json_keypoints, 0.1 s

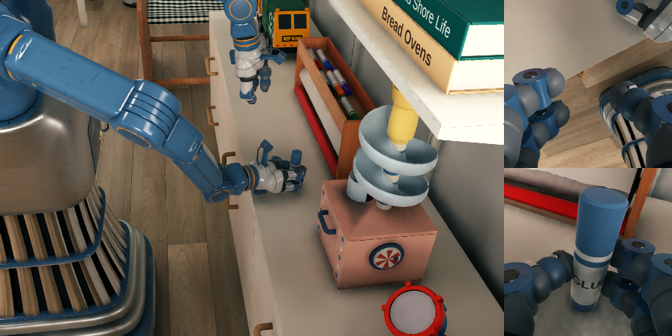R 642 -103 44, 91 38 -19, 39 -92 4, 18, tips 0 -20 115, 13 22 117, -18 20 117. L 560 -2 218, 18 5 -98, -45 -88 -13, 31, tips 0 27 116, 15 -26 117, -16 -26 118. Camera 372 -1107 805, 14 80 -59, 99 -15 3
{"right": {"points": [533.1, -148.6, 67.0, 634.2, -85.6, 43.3, 649.1, -120.4, 44.8], "thumb": [0.0, -19.8, 114.8], "index": [12.8, 21.5, 117.5], "middle": [-17.8, 20.0, 117.0]}, "left": {"points": [537.8, -8.3, 335.8, 548.1, -24.9, 214.7, 571.0, 20.1, 221.2], "thumb": [0.0, 27.5, 116.1], "index": [15.1, -25.9, 117.2], "middle": [-15.5, -26.2, 117.7]}}

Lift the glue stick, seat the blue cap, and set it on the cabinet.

{"right": {"points": [533.1, -148.4, 66.3, 634.1, -85.3, 42.6, 649.2, -120.4, 44.0], "thumb": [0.0, -20.7, 114.8], "index": [12.8, 22.5, 117.5], "middle": [-17.8, 21.0, 117.0]}, "left": {"points": [537.9, -8.3, 335.8, 548.2, -24.9, 214.7, 571.1, 20.1, 221.1], "thumb": [0.0, 27.4, 116.1], "index": [15.8, -26.4, 117.4], "middle": [-15.4, -26.3, 117.8]}}
